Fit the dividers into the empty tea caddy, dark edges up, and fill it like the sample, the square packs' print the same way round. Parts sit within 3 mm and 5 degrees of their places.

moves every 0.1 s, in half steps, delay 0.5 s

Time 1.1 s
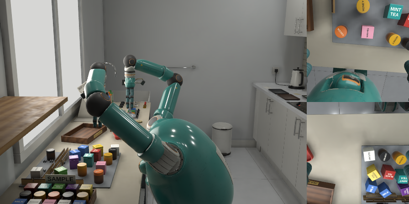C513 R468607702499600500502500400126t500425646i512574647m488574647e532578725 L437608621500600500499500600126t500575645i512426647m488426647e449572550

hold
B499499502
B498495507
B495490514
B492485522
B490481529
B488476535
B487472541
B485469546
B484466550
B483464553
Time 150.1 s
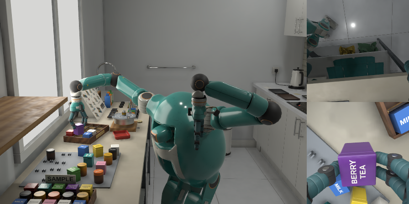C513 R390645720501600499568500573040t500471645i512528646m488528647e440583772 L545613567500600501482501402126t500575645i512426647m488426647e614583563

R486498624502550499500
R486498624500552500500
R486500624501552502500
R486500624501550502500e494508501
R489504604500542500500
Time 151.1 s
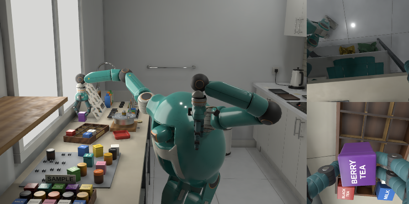C513 R382645787500600499599500488040t500471645i512528646m488528647e457579782 L545613567500600501482501402126t500575645i512426647m488426647e614583563

R500520500
hold
hold
hold
R500508500500502500500
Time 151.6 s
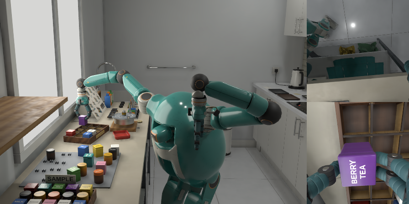C513 R381655795500600500597500476040t500471645i512528646m488528647e453581781 L545613567500600501482501402126t500575645i512426647m488426647e614583563

R498518501500504500500
R498532501
R498538501
R500536500
R500526500
R500516500
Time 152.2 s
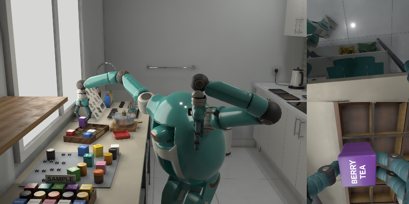C513 R381657795500600500597500476040t500471645i512528646m488528647e453582781 L545613567501600501482501402126t500575645i512426647m488426647e614583563

R500510500
R500506500
hold
hold
Rt500507499i500495499m500495499
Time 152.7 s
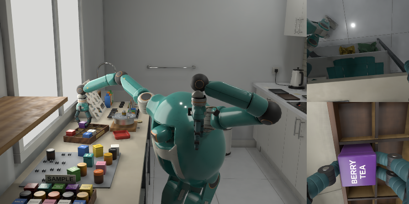C513 R381665795500600500597500474040t500471645i512528646m488528647e450583780 L545613567501600501482501402126t500575645i512426647m488426647e614583563

Rt500501500i500500501m500500501
Rt500498500i500501500m500501500
Rt500497500i500503500m500503500
Rt500496500i500504500m500504500
Ri500503500m500503500
hold
Ri500501500m500501500
hold
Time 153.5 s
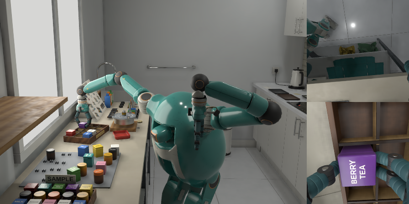C513 R381667796500600500597500474042t500470645i512529647m488529647e450583779 L545613567501600501482501402126t500575645i512426647m488426647e614583563

Ri500501500m500501500
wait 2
R500484500t500496500i500504500m500504500
R500466500
R502444499
R503432494e519494510
R508448470
R514476441499498498500
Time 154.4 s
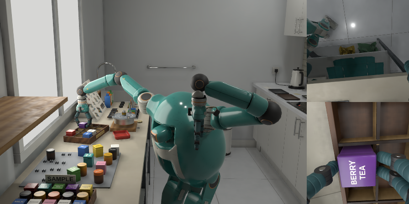C513 R381667795500600500597500474050t500466645i512533647m488533647e450583779 L545613567501600501482501402126t500575645i512426647m488426647e614583563

R522494411499496498500
R529498386500494500500
R531500373500494500500e517490506
R531500373500494500500e504498502
R529500375500494500500e494500497
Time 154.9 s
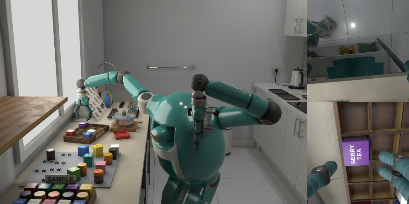C513 R381655794499600500597500474057t500462645i512537646m488537647e454581781 L545613567501600501482501402126t500575645i512426647m488426647e614583563

R530502376501494497500e481502490
R531502373499496498500e472506488
R530502372499496498500e463510484
R529502375499494498500e453514479
R529502375499494498500e444518472
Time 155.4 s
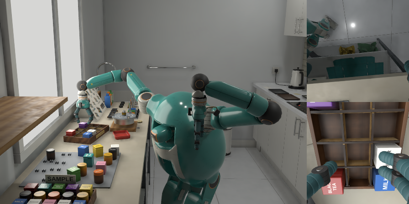C513 R389653763499600500598501479057t500462645i512537646m488537647e460578783 L545613567500600501482501402126t500575645i512426647m488426647e614583563

R530500372500496500500
R531502373500496500500
R529500375498494501500
R529500375499494498500
R529500375499496498500
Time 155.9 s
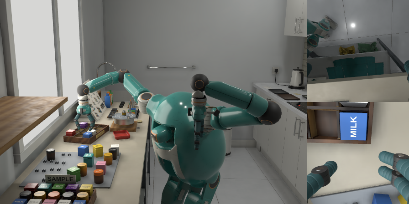C513 R397653733500600500599500483057t500462645i512537646m488537647e451580779 L545613567501600501482501402126t500575645i512426647m488426647e614583563

R529502375499496498500e429528409
R531502373498494501500e435522397
R531500373500494500500
R530502376499494498500
R526506390
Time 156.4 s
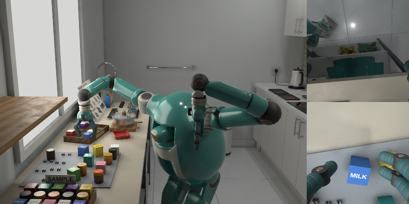C513 R406653695500600500599500489057t500462645i512537646m488537647e432587765 L545613567501600501482501402126t500575645i512426647m488426647e614583563

R519512422498498501500
R512514456500498500500
R504510484
hold
hold
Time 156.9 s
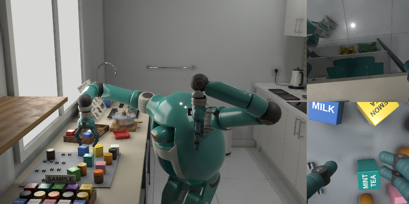C513 R414653662500600500600500494057t500462645i512537646m488537647e416594737 L545613567501600501482501402126t500575645i512426647m488426647e614583563

hold
R501510502
R499520503498498501500
R499526503
R499526503
